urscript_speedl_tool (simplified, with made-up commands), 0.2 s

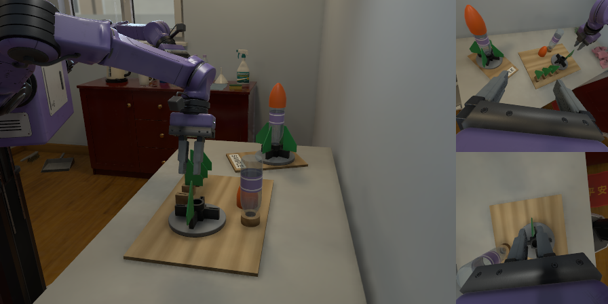R -86 316 717, -7 92 -39, -99 -1 16, 22. L -140 176 1178, 53 61 -59, -69 -10 -72, 94. Base. Camera 486, 0 36 93, 100 0 0

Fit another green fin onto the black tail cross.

right: speedl(in_tool([-0.070, 0.024, -0.052, 0.00, -0.19, -0.73]), a=5)
right: rq_move(195)
left: speedl(in_tool([0.000, 0.000, 0.000, 0.00, 0.00, 0.00]), a=5)
left: rq_move(0)
set_base([0.000, 0.000, 0.00])
